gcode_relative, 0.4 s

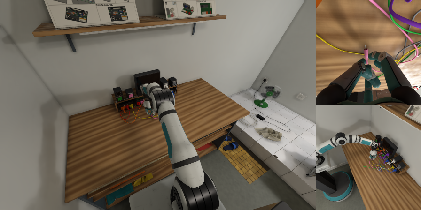R 725 -101 46, -13 -12 -98, -74 -65 17, 35, tips 0 28 99, 13 -4 147, 14 20 147, -14 20 147, -13 -5 147. Base. Camera 20 153 835, 67 -30 -68, -41 -91 0

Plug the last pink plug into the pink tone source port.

G91 G1 X-5.0 Y-0.6 Z-0.5 A2.0 B-1.5 C42.1 S34.5
